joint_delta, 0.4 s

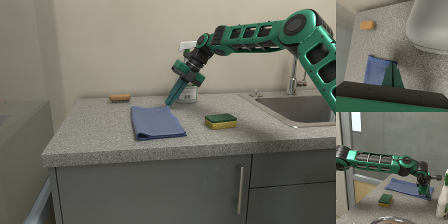R joints 97 53 40 57 1 61 10, 547 -840 943, 54 -9 -84, -84 -11 -53, 2. Camera 706 266 1239, -13 -95 -29, -99 14 0

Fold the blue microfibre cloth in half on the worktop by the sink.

R500500499500500499500522
